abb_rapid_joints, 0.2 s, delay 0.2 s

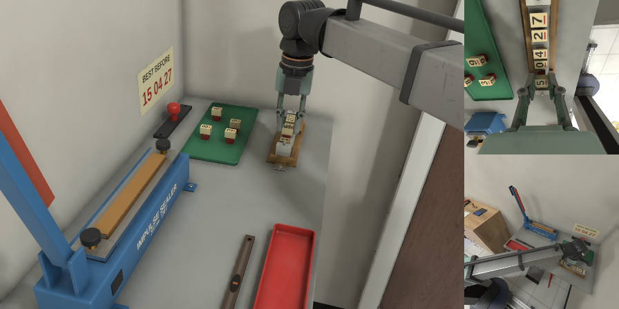R joints -42 89 169 169 0 -89 41, 642 534 915, 0 0 -100, 1 -100 0, 23. Torso joints 662. Base. Camera -166 467 1345, 82 19 -54, 26 -97 4
MoveAbsJ [-42.0,89.3,168.7,168.7,-0.1,-89.3,41.5], vmax, fine, tool0;
g_MoveTo 23.1;
Set_torso [662.1];
Set_base [0.0,0.0,0.0];

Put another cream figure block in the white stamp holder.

MoveAbsJ [-42.1,88.5,168.6,168.6,-0.1,-88.5,41.5], vmax, fine, tool0;
g_MoveTo 19.3;
